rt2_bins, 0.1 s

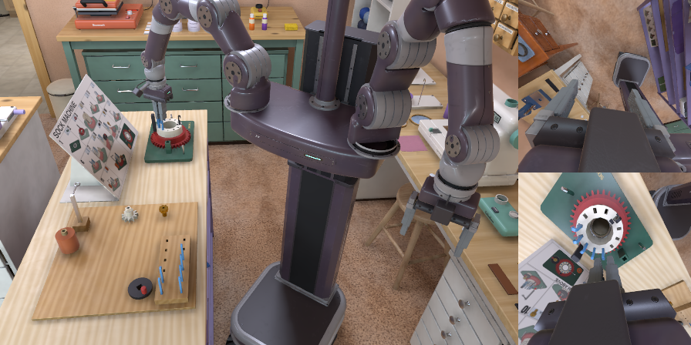R -9 -617 966, 0 -1 -100, -13 99 -1, 10. L 272 387 1154, 0 0 -100, 0 -100 0, 94. Base. Camera 924 372 1738, -68 -40 -62, -53 85 3

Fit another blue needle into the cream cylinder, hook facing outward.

0 139 140 133 129 128 132 227 128 128 128 128 128 128 0 128 128 128
